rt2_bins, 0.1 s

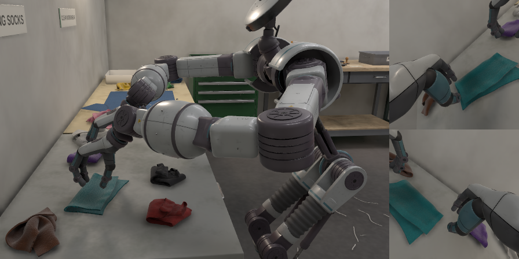R 758 16 910, 14 1 -99, 99 9 14, 38, tips 21 29 153, 30 87 155, 6 87 154. L 764 273 902, 13 -4 -99, -94 31 -13, 39, tips 21 -28 153, 30 -88 154, 6 -88 154. Base. Camera 586 1332 1394, -12 -95 -30, -99 12 1

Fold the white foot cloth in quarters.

0 128 116 130 128 130 134 166 128 128 128 128 128 128 128 128 128 128 131 130 129 130 117 164 128 128 128 128 127 128 128 127 128 128 128 128
